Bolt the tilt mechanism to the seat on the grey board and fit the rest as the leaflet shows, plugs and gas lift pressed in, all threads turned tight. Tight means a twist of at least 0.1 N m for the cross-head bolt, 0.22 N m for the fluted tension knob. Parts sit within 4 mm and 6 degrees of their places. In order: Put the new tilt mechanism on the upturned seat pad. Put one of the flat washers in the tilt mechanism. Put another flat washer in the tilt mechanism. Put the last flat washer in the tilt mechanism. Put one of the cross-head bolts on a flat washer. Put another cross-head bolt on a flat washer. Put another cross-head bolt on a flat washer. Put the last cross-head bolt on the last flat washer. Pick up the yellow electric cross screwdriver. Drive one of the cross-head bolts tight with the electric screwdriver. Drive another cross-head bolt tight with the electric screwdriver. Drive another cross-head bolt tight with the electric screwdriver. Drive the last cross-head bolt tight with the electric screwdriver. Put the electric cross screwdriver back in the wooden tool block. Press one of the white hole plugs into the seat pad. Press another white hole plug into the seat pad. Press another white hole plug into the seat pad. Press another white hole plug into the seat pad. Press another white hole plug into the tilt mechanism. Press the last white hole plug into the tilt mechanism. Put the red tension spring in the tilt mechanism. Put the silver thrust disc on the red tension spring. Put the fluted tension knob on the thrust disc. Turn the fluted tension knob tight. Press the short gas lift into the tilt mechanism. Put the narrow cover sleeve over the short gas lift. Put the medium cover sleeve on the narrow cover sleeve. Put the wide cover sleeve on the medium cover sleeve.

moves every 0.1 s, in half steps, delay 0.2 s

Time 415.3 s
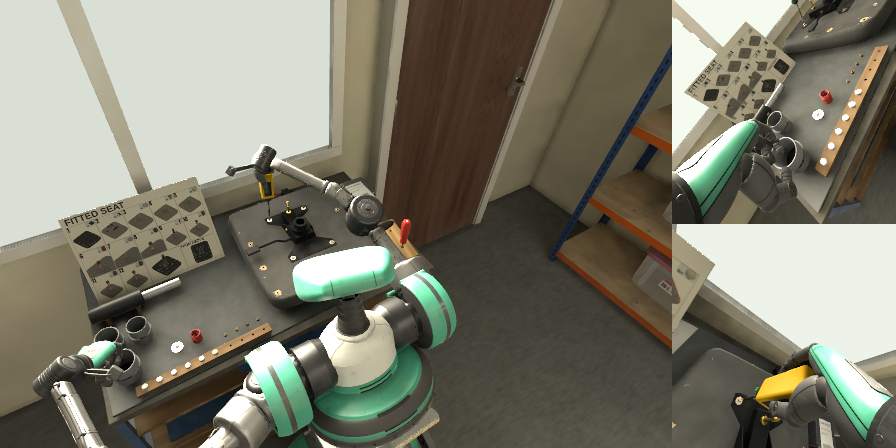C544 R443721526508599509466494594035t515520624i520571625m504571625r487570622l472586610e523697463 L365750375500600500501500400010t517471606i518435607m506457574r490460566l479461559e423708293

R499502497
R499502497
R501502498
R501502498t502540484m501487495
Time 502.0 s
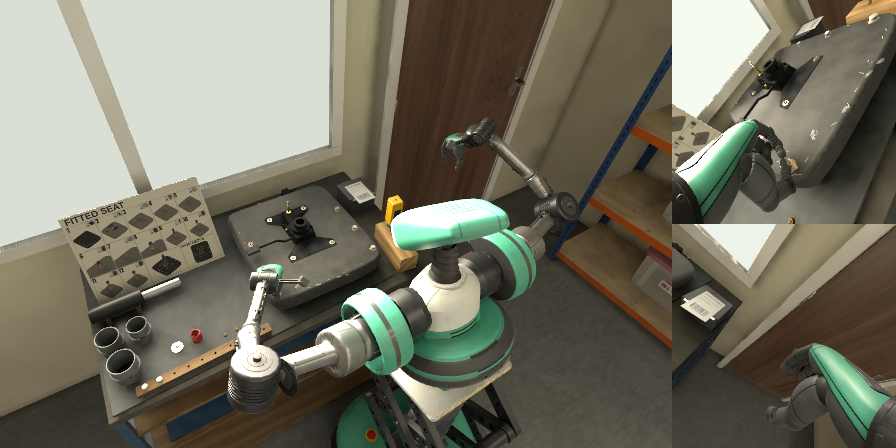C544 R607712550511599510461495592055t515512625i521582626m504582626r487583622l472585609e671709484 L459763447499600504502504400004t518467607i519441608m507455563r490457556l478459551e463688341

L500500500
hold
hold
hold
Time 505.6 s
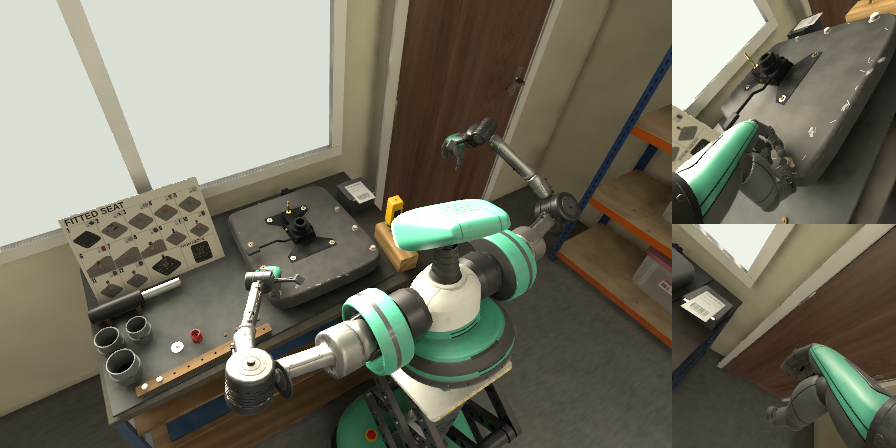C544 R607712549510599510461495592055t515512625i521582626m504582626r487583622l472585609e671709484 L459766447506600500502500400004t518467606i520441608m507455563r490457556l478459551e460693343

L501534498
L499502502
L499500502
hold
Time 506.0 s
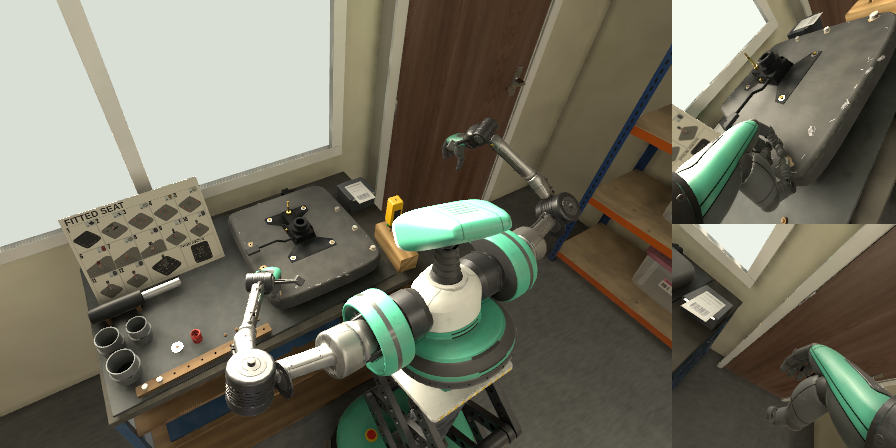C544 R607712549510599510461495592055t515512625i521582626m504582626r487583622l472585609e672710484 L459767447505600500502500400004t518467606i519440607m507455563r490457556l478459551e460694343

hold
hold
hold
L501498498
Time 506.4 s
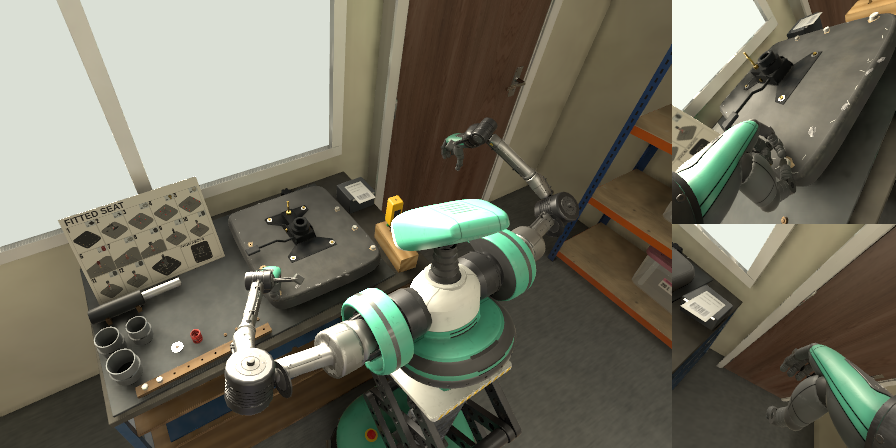C544 R607712550511599510461495592055t515512625i521582626m504582626r487583622l472585609e672710484 L459766447506600499502499400004t518468607i519442608m507455563r490457556l478459551e460694343

L501494498
hold
hold
L502494501t501486492i502513492
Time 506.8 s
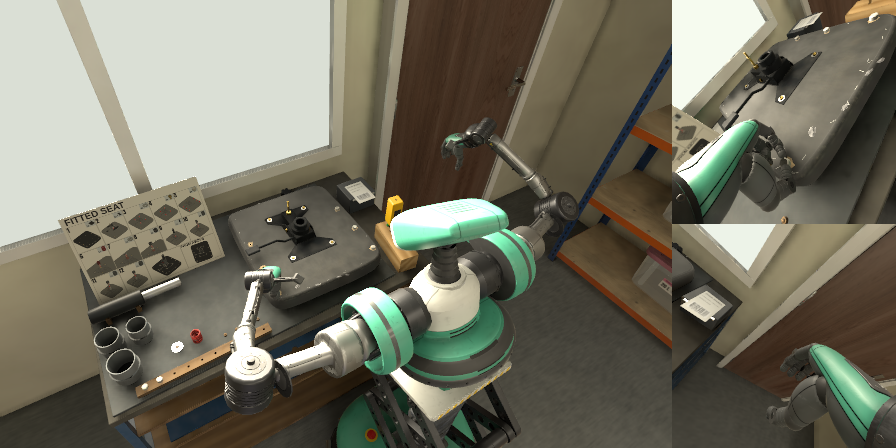C544 R607712550511599510461495592055t515512625i521582626m504582626r487583622l472585609e672710484 L459766447506600499502499400004t518467607i519441609m507455563r490457556l478459551e461693343

Lt500495497i500505497
Lt500501500i500499500
L499490497t500502500
L484480487t500503500i500497500
L469476474t500505500i499494500m500501503r500501502l500501501
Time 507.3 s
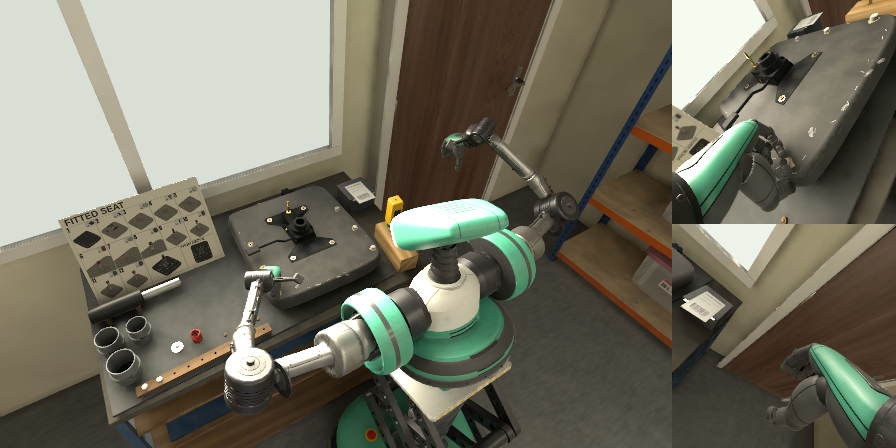C544 R606712550511599510461495592055t515512625i521582626m504582626r487583622l472585609e671709484 L459765447506600499502499400004t518468608i519442609m507455563r490457556l478459551e461693342

L445480454t500502499i499495499m500501506r500501504l500501504
L426488439502500501500l500501503
L418494432m500500506r500501506l501501506
L419500431501500503500m499500506r500501505l501501504
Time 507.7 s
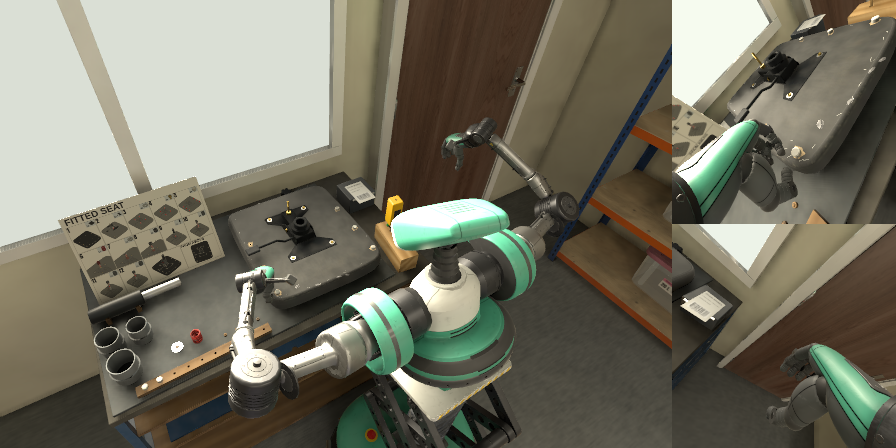C544 R607712550511599510461495592055t515512625i521582626m504582626r487583622l472585609e672709484 L450761440506600499502499400010t518471607i518436608m507456567r490458559l478460554e466688337

L419504431r500501505l501501504
L419508431500500504500r500500502
R500500500 L418510432m500500501r500500502
L418512432501502503500r500500501
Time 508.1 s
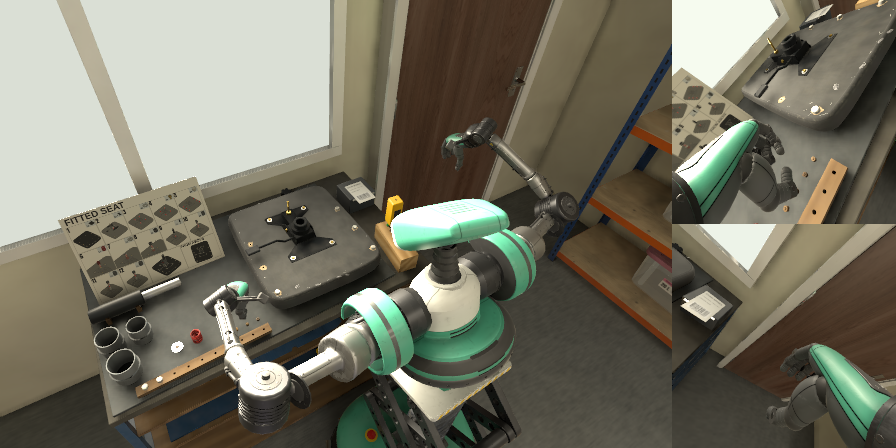C544 R607712550511599510461495592055t515512625i521582626m504582626r487583622l472585609e672709484 L433761425505600501502501400010t518471607i518435608m506456574r490460565l479461559e470689331

L420514433501502503500
L420516433501500503500
L420518433501500503500
L422520434501500503500
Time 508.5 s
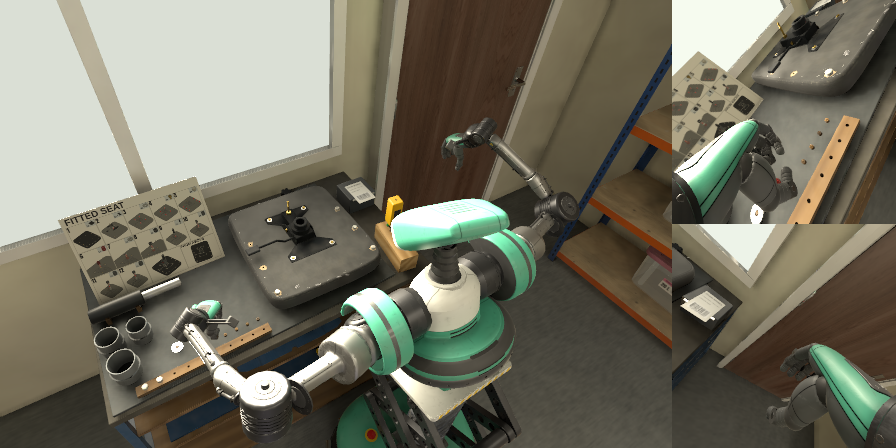C544 R607712550511599510461495592055t515512625i521582626m504582626r487583622l472585609e672709484 L415764411503600502502502400010t518471607i518435608m506457574r490460566l479461559e469694330

L422524434501500503500
L422526434501500503500
L424530435500500504500
L428532440500500504500
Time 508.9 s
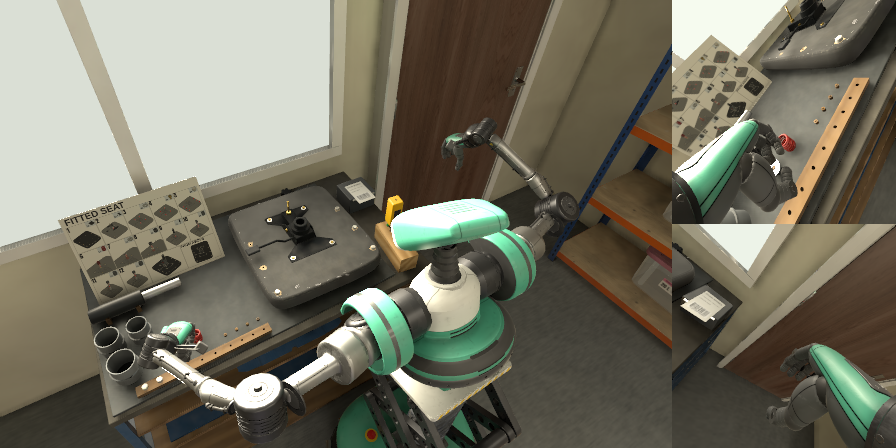C544 R607712550511599510461495592055t515512625i521582626m504582626r487583622l472585609e672709484 L398769396501600503501503400010t518471607i518435608m506456574r490460566l479461559e464701334

L440530451
L457524465
L477514480
L493504492
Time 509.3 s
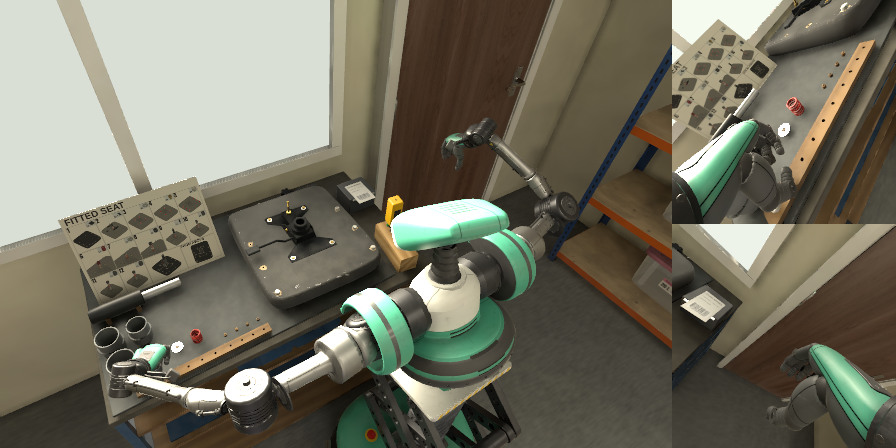C544 R607712550511599510461495592055t515512625i521582626m504582626r487583622l472585609e672709484 L384776385500600504501504400010t518471607i518435608m506456574r490460566l479461559e458709341

hold
hold
hold
hold
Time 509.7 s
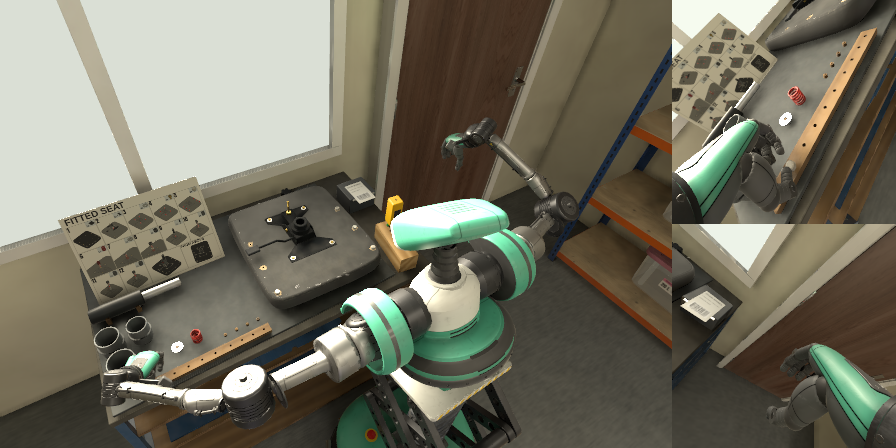C544 R607712550511599510461495592055t515512625i521582626m504582626r487583622l472585609e672709484 L382777383499600504501504400010t518471607i518435608m506456574r490460566l479461559e458710342

L500510500
L501520498502498501500
L500522500
L498514499
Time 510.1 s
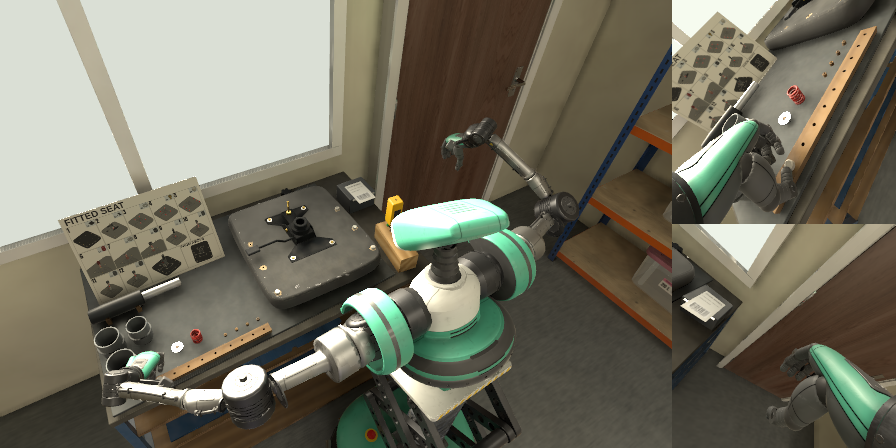C544 R607712550511599510461495592055t515512625i521582626m504582626r487583622l472585609e672709484 L382780383499600504502504400010t518471607i518435608m506456574r490460566l479461559e458711342

hold
L500502500t500497500i500503500
L502500501t500495500i500505500
Li500505500
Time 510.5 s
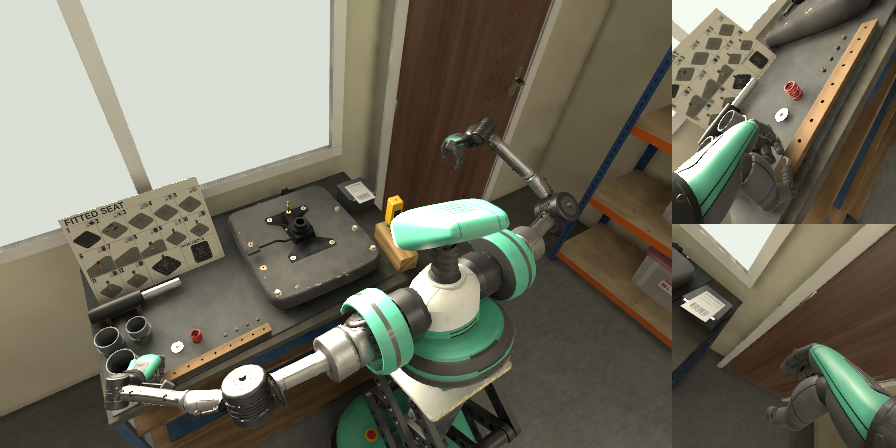C544 R607712550511599510461495592055t515512625i521582626m504582626r487583622l472585609e672709484 L382781383499600504502505400009t518470607i518436608m506456574r490460566l479461559e458711343

Li501505500
Lt500503500i501505500
Lt500501499i500502499
Lt500498498i500503498m500500498r500500498l500500498
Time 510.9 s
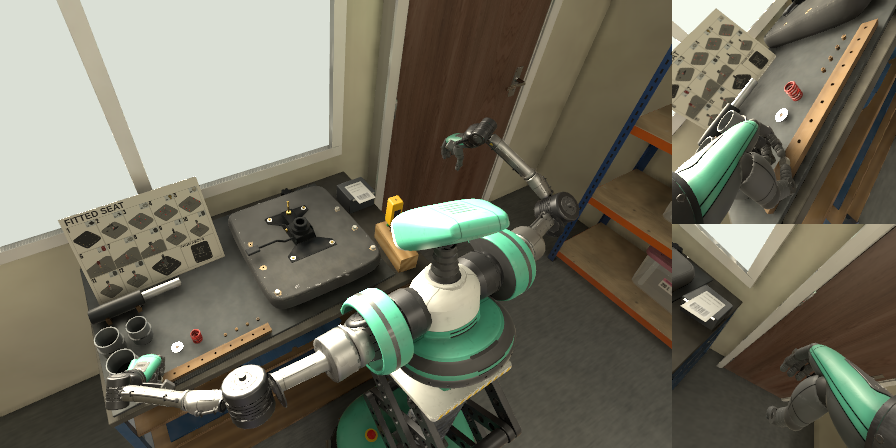C544 R607712550511599510461495592055t515512625i521582626m504582626r487583622l472585609e672709484 L382781383499600505502505400004t518468607i519441609m506456574r490460566l479461559e458711343

Li500502497m500500497r500500497
Lt501495498i501504498m500500497l501500497
Lt500496498i501506497m500500497r500500497
Lt500498499i501504499m500500497r500500497l501499498
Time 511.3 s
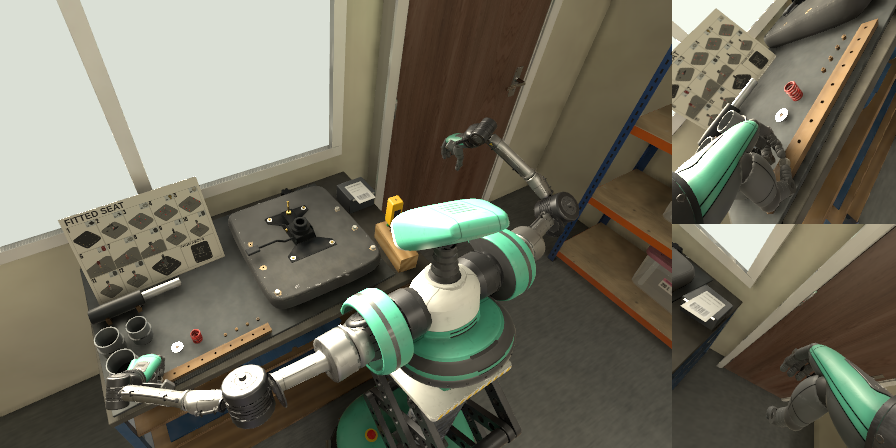C544 R607712550511599510461495592055t515512625i521582626m504582626r487583622l472585609e672709484 L382781383499600504502504400004t518467606i518441608m506456571r490460563l479461557e458711343

L500496500m500500497l500499498
L500482500m500500497r500499498
L502464501r500499498l500499499
L507440513500504500500
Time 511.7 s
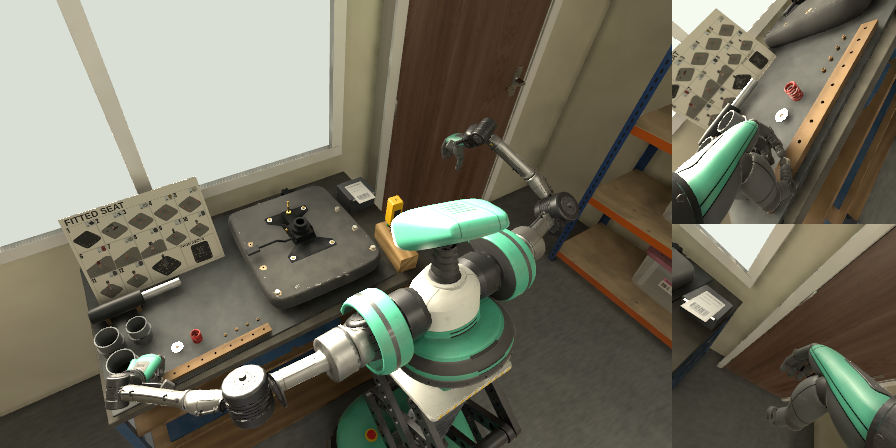C544 R606712550511599510461495592055t515512625i521582626m504582626r487583622l472585609e672710484 L382779383499600504502504400004t518467607i519441608m506456567r490459560l479460554e458711342

L512424527500506500500
L521420546500508500500
L529428564501512498500
L533440577501512498500
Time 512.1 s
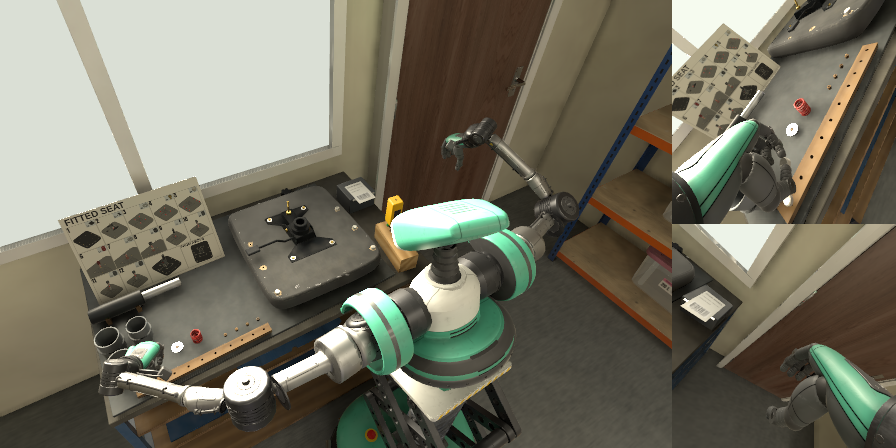C544 R607712550511599510461495592055t515512625i521582626m504582626r487583622l472585609e672709484 L384765389499600504498504400004t518467607i519441608m506456567r490459559l479459554e460707339

L535452585500512500500
L537460591500512500500
L540466593500512500500
L539472595501512498500
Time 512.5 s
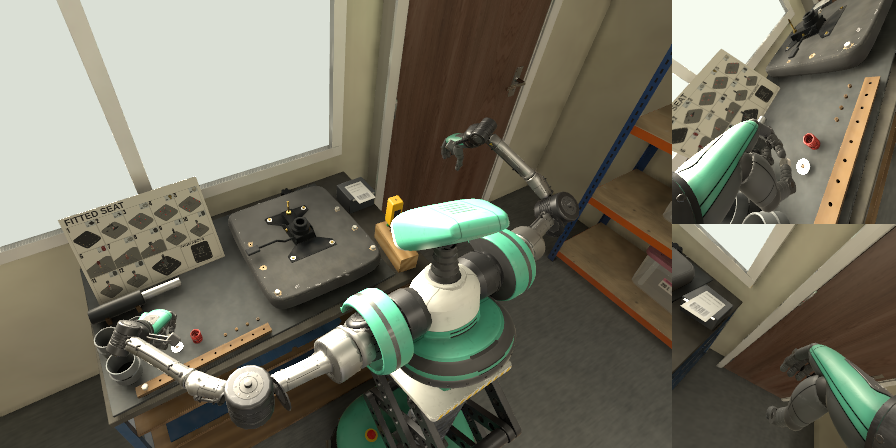C544 R607712550511599510461495592055t515512625i521582626m504582626r487583622l472585609e671710484 L392754407499600504489504401004t518467607i519441608m506456567r490459559l479459554e459707341

L539478595503512499500
L541482596502514501500
L541486596500512500500
L540488597501512498500
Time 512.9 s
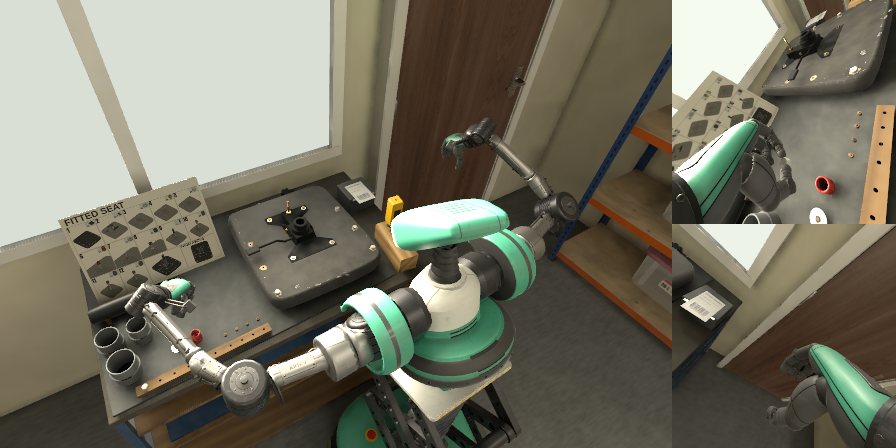C544 R607712550511599510461495592055t515512625i521582626m504582626r487583622l472585609e671710484 L401749427500600505479504402004t518467607i519441608m506456567r490459559l479459554e455711348

L540492597500512500500
L542496598502512501500
L543498597502512501500
L541500596500512500500
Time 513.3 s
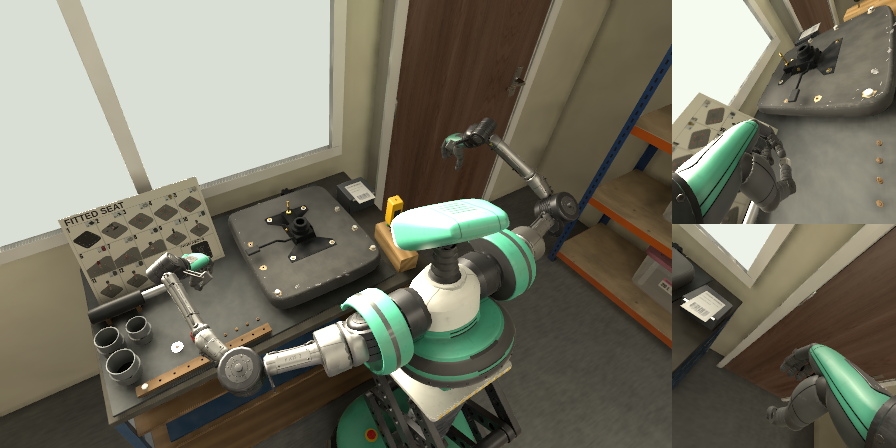C544 R607712550511599510461495592055t515512625i521582626m504582626r487583622l472585609e671710484 L409747449500600504471504404004t518467607i519441608m506456567r490459559l479459554e451718361

L540504597500512500500
L542510598500512500500e498510579
L541514596502512501500e502506576
L540516593502512501500i500504498
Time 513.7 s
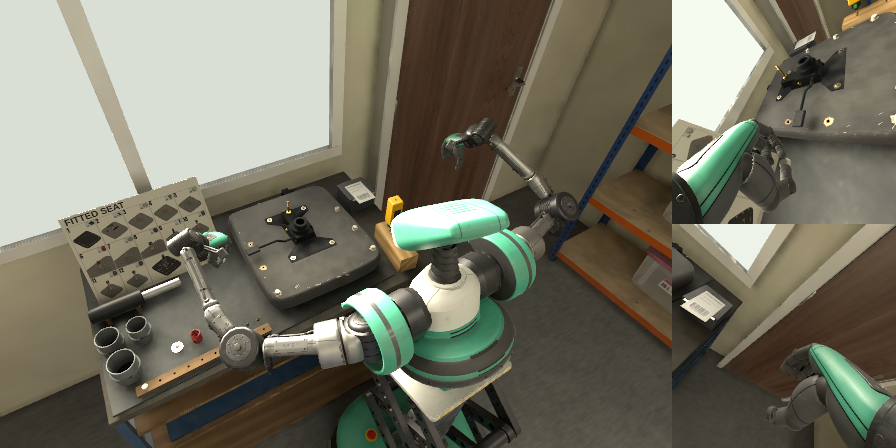C544 R607712550511599510461495592055t515512625i521582626m504582626r487583622l472585609e672709484 L419748470501600504462504408004t518467607i519441608m506456567r490459559l479459554e449722379

L540524593500512500500t499497498i500505497m500499499r500499499l500500499
L540534590500512500500
L535544581500510500500
L524548556t500496498i501506497m500500498r500499498l500500499
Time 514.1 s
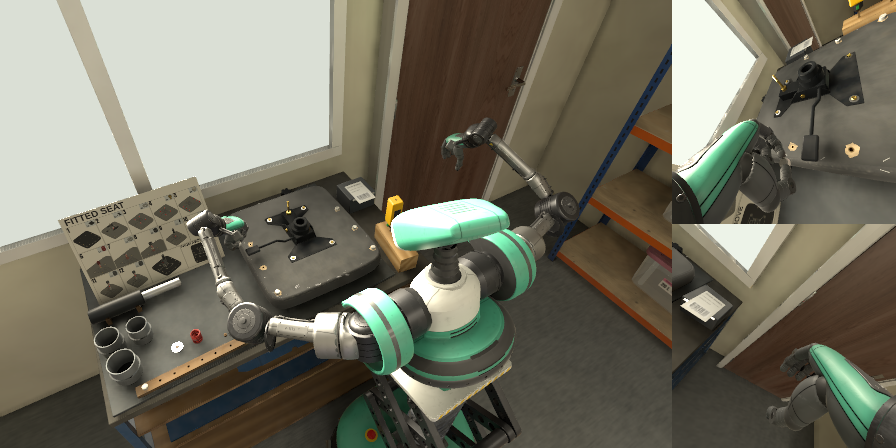C544 R607712550511599510461495592055t515512625i521582626m504582626r487583622l472585609e672709484 L427753490501600504454504411004t518467607i518441608m506456566r490458559l478459553e452724397

L513544530502502501500t500495498l500499498
L505526512t500495497i501507496m500500498
L501508503t500497498i501505497r499500499
Lt500498498i501504498r499500500l501500500
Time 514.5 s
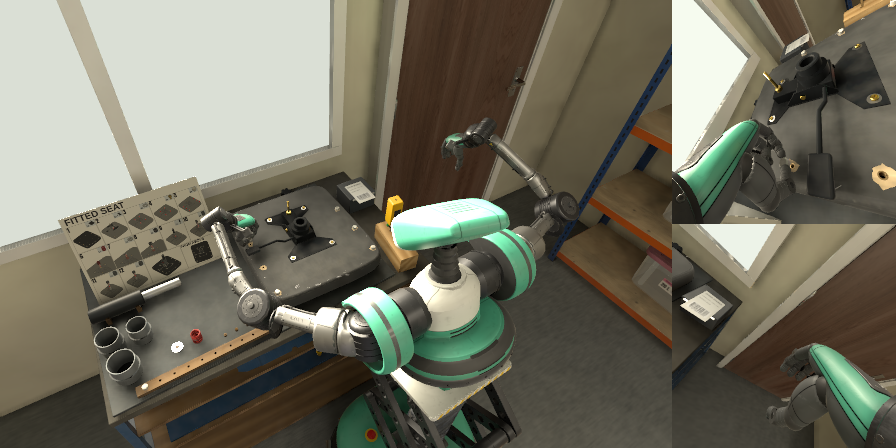C544 R607712550511599510461495592055t515512625i521582626m504582626r487583622l472585609e672709484 L431762498501600504451504413004t517467607i518441608m506456564r490457557l478458552e455726404

Lm500500501r500500501l501501501
Lm500500502l501501502
L501500498i501505498
L501504498
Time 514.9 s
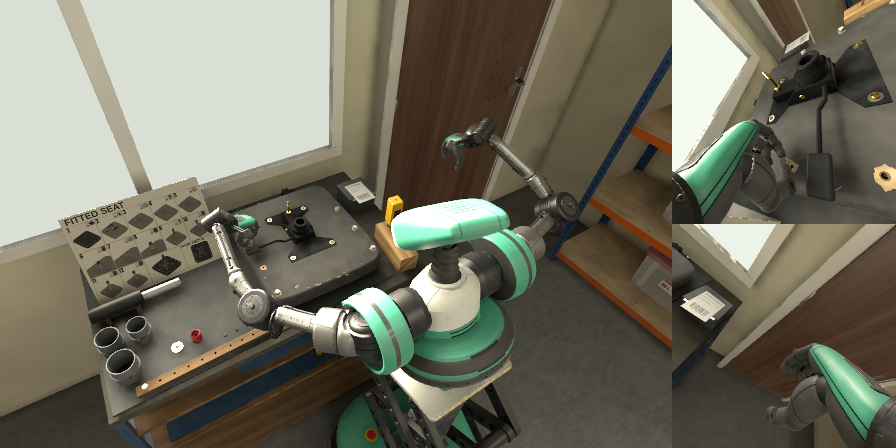C544 R607712550511599510461495592055t515512625i521582626m504582626r487583622l472585609e672709484 L431762498501600504451504413004t517467607i518441608m506455564r490457558l479459552e455726404

hold
L500504500t500497498
L500506500
L500508500
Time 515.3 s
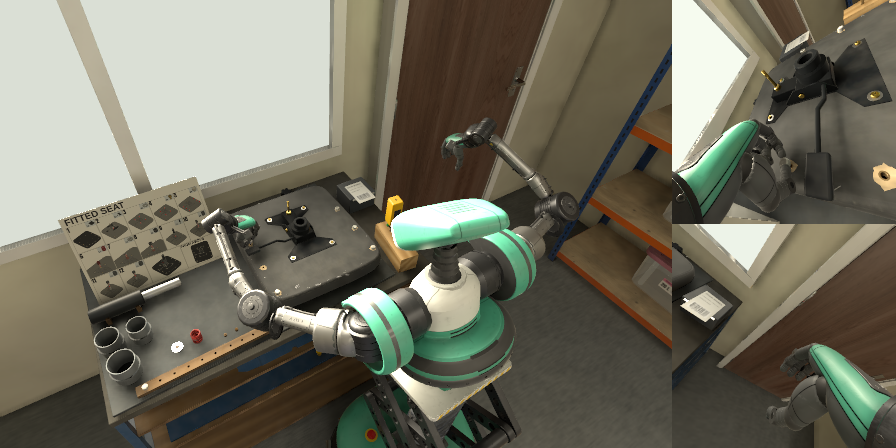C544 R607712550511599510461495592055t515512625i521582626m504582626r487583622l472585609e672709484 L431763498501600504451504413004t517467607i519441609m506455565r490457558l479459553e455727404

L500508500
L501508498
L501508498
L500508500
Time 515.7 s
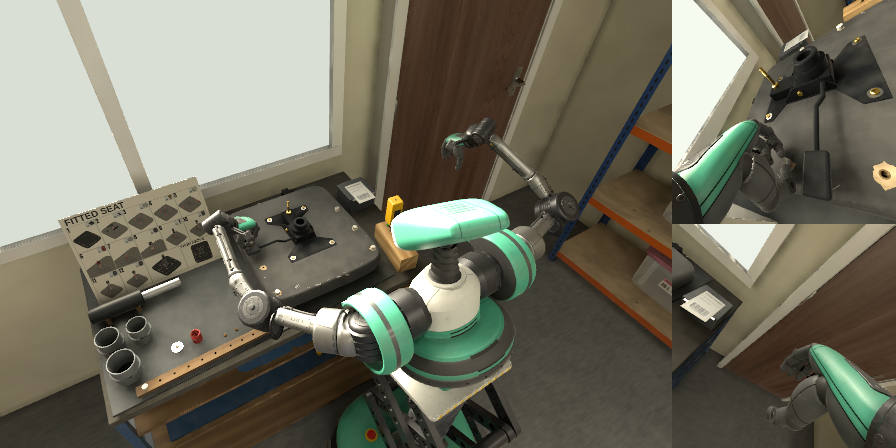C544 R607712550511599510461495592055t515512625i521582626m504582626r487583622l472585609e672709484 L431765498501600504451504413004t517467607i519441609m506455565r490457558l479459553e455728404

L500508500
L500508500
Lt500496498i501506497m500500499r500500499l500499499
L500500500t500495498i501507496m500500498
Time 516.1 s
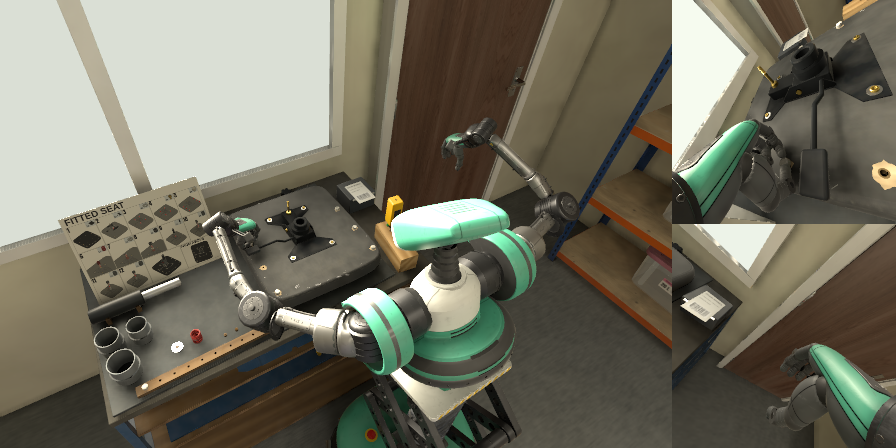C544 R607712550511599510461495592055t515512625i521582626m504582626r487583622l472585609e672709484 L431765498501600505451505413004t517467606i519441608m506455565r490457558l479459553e455728404

Lr500500498l500499498
hold
Lm500500499
hold
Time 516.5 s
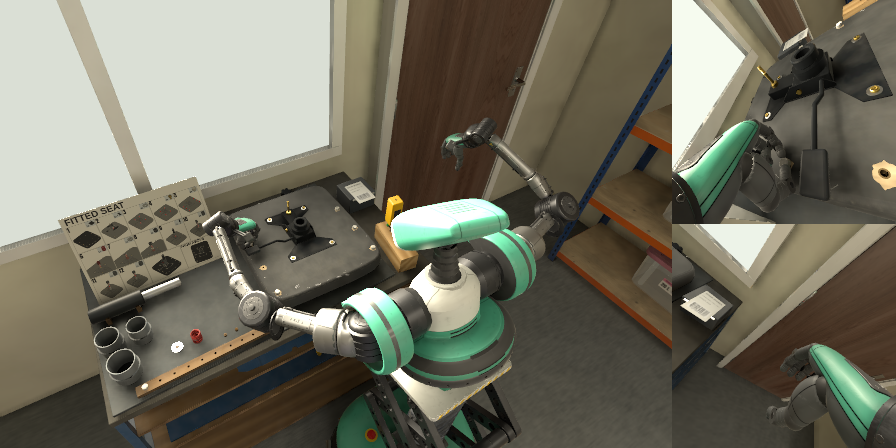C544 R607712550511599510461495592055t515512625i521582626m504582626r487583622l472585609e672709484 L431765498501600504451504413004t517467607i518441608m506455564r490457556l478458551e455728404

hold
L498502499
L499506497t501492496i502509495
L499512497t501490495i502511494
L500516500t502488494i502513492
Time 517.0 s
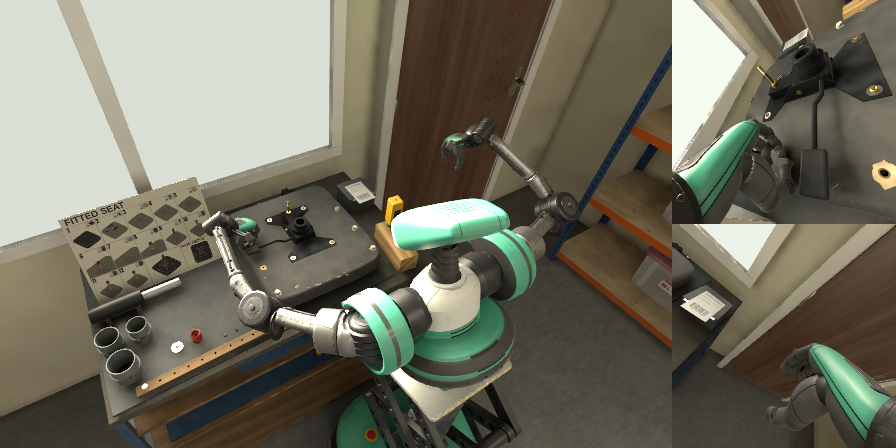C544 R607712550511599510461495592055t515512625i521582626m504582626r487583622l472585609e672709484 L431765498501600505451505413004t517467606i519441608m506455563r490457556l478458551e455728404

L500520500t502487493i502515491
L498524499t502485492i503516490
L498528499t503484491i504518489
L499532497t502484492i503517490
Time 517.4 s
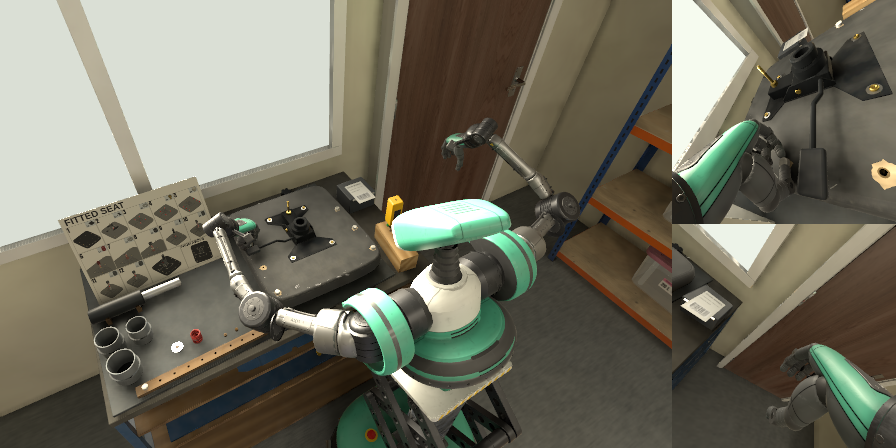C544 R607712549510599510461495592055t515512625i521582626m504582626r487583622l472585609e672709484 L431766498501600505451505413004t517467606i519440608m506455563r490457556l478458551e455729404

L499536497
L498540499
R495502504 L496504503500500500500
L499502502498500499500
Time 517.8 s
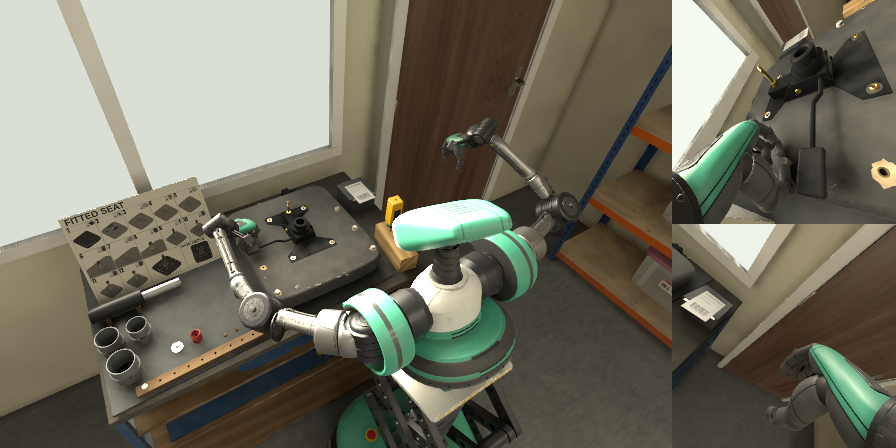C544 R607712549510599510461495592055t515512625i521582626m504582626r487583622l472585609e672709484 L431766498501600506452506413004t517467605i519440607m506455563r490457556l478458551e455729404

L499504502498500499500
hold
Lt502483491
hold
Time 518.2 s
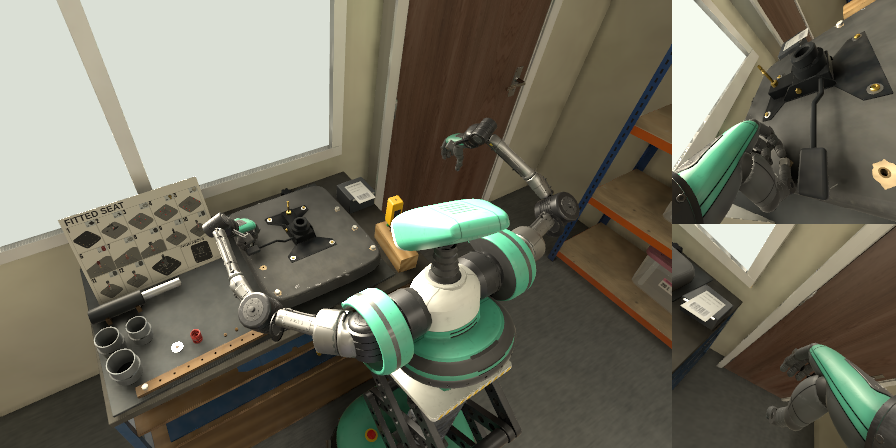C544 R607712550511599510461495592055t515512625i521582626m504582626r487583622l472585609e672709484 L431766498501600505451505413004t517467606i519441608m506455563r490457556l478458551e455729404

L500506500
L501502498498500499500
L501496498
hold
Lt502484491r499499499
L501496498t502488494i502512493m500499499
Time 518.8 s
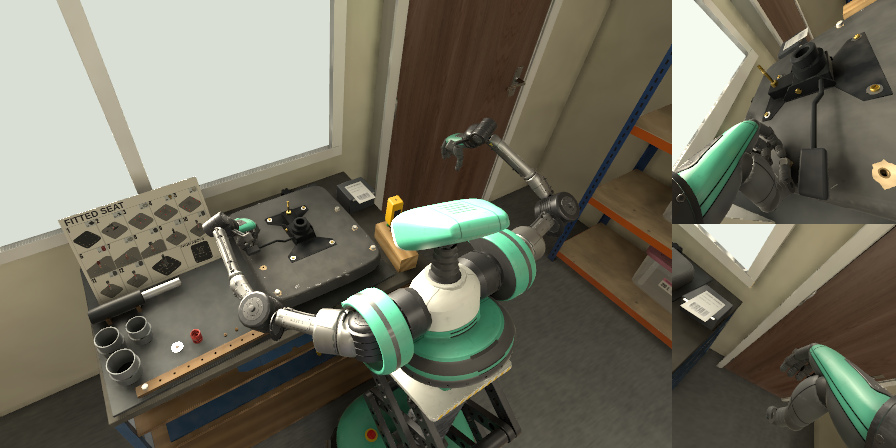C544 R607712550511599510461495592055t515512625i521582626m504582626r487583622l472585609e672709484 L431766498502600504451504413004t517467607i519441609m506455563r490457556l478458551e455729404

Lt502489494
Lt502490494i502511493
Lt501496498i501505498m500501500
L500494500t500501500i500499500m500501501
hold
L501494498t500502500i500498500
L498476495500496500500t500505501i499494500m500501503r500501502l500501501
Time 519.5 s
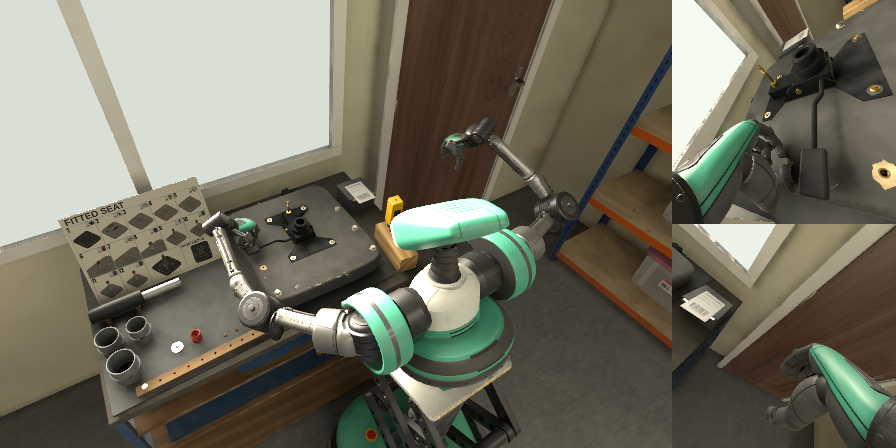C544 R607712550511599510461495592055t515512625i521582626m504582626r487583622l472585609e672709484 L431765498502600505451505413004t517467607i519441609m506455563r490457556l478458551e455728404

L495448488500492500500t500503500i499495499m500500506r500501503l501503503
L486432472500482500500m500502507r500502506l500501504
L477432451500470500500m500500506r500501504l500501503
L470444438500464500500m500500505r501503504l500499504
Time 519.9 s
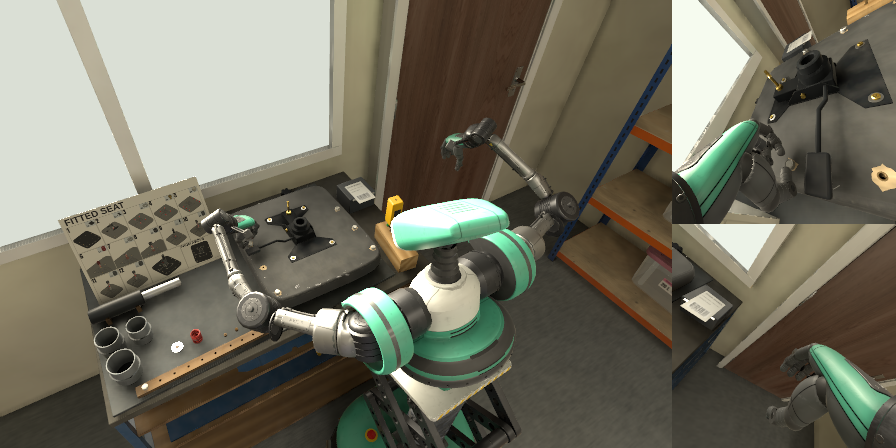C544 R607712550511599510461495592055t515512625i521582626m504582626r487583622l472585609e672709484 L430758497501600505455505411010t517471607i518435608m506456567r490458558l478460553e453726400

L469458433498462499500m500499504r500502504l501501504
L469468433499462497500l501501504e488482418
L468472430501462498500r500500502
L466476429500462500500r500499501
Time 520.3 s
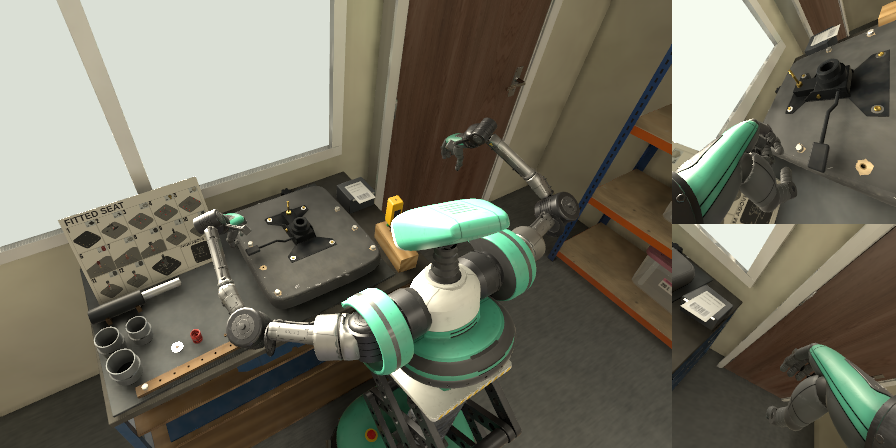C544 R607712550511599510461495592055t515512625i521582626m504582626r487583622l472585609e672709484 L424747483500600505481504402010t517471607i518435608m506456573r490461564l478460558e449723383

L467482427498462499500r500499501
L465486426498462499500
L465486426500462500500
L465490426500462500500
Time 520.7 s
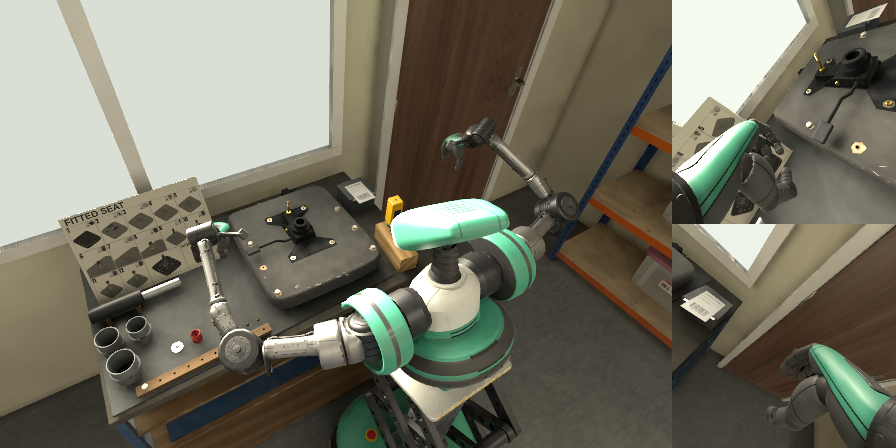C544 R607712550511599510461495592055t515512625i521582626m504582626r487583622l472585609e672710484 L416742468499600504510504401011t517471607i518435608m506456574r490460565l479461559e450719366

L465492426500462500500
L465496426500462500500
L465498426498462499500
L465500426498462499500
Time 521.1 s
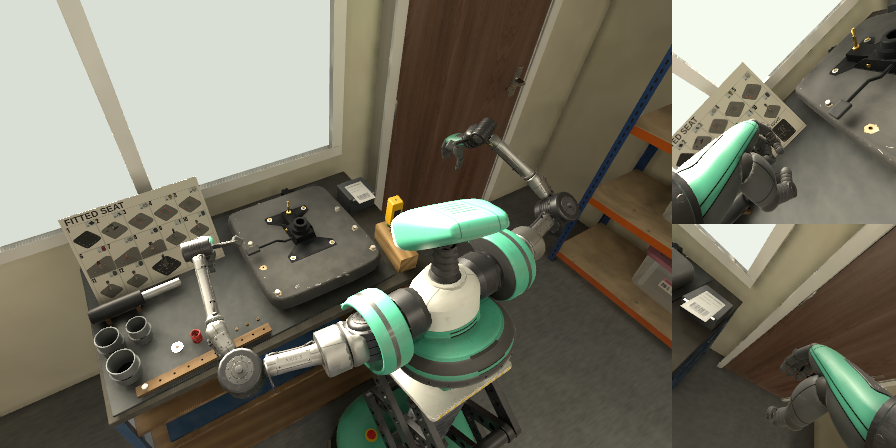C544 R607712550511599510461495592055t515512625i521582626m504582626r487583622l472585609e672710484 L409740452498600504538505408011t517471607i518435608m506456574r490460566l479461559e453713351

L465502426500462500500
L463504425500462500500
L463506425500462500500
L465508426498462499500
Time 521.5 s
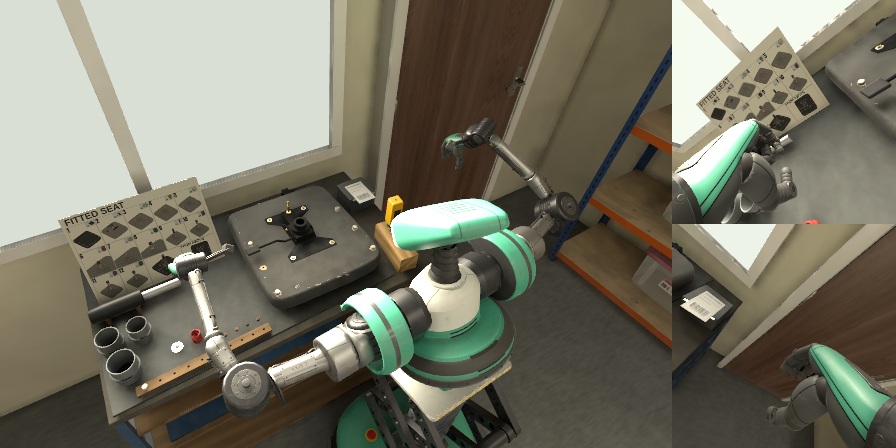C544 R607712550511599510461495592055t515512625i521582626m504582626r487583622l472585609e672710484 L400741434497600504566505425011t517471607i518435608m506456574r490460566l479461559e459706341

L466510429498462499500
L466514429500462500500
L465516426499462502500e519488478
L467518427499462502500
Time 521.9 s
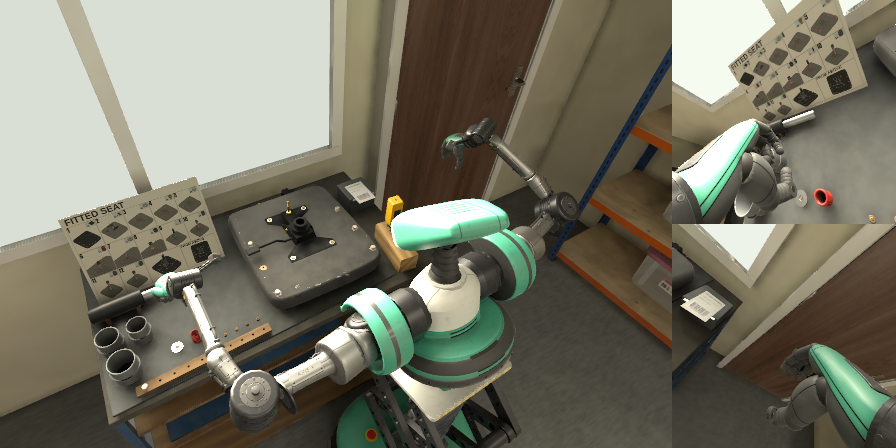C544 R607712550511599510461495592055t515512625i521582626m504582626r487583622l472585609e672710484 L392744418497600503584504447011t517471607i518435608m506456574r490460566l479461559e464701334

L466522429498462499500
L465526431498462499500
L467528432500462500500
L469532433499462502500
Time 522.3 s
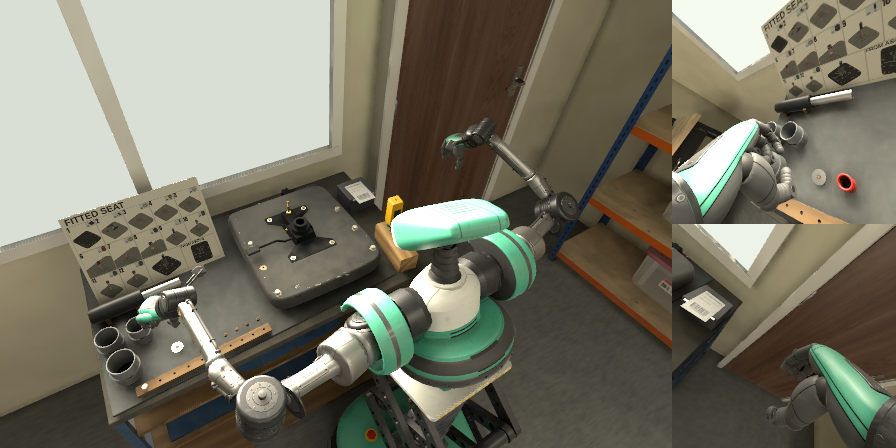C544 R607712550511599510461495592055t515512625i521582626m504582626r487583622l472585609e672709484 L385748404497600501595503469011t517471607i518435608m506456574r490460566l479461559e467699331

L469536435497462501500
L470546438498462499500
L472552443500462500500
L475564450499462502500
